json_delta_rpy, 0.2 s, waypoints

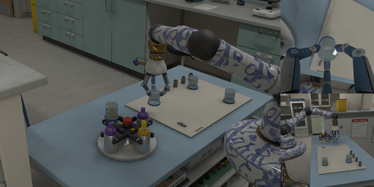R 572 87 113, 1 0 -100, -16 -99 0, 41, tips 0 -27 145, 24 15 146, -26 14 146. Base. Camera -310 1124 764, 61 -66 -44, -72 -69 3

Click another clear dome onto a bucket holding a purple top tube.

{"arm": {"position": {"x": -9.2, "y": 40.6, "z": 29.5}, "rotation": {"roll": -0.3, "pitch": 0.1, "yaw": 2.3}, "grip": 0.18, "thumb": {"thumb_x": 0.0, "thumb_y": 31.6, "thumb_z": -18.0}, "index": {"index_x": -39.1, "index_y": -24.4, "index_z": -30.0}, "middle": {"middle_x": 40.8, "middle_y": -22.9, "middle_z": -30.4}}, "base": {"forward": 0.0, "left": -0.1, "turn_left": 0.0}}
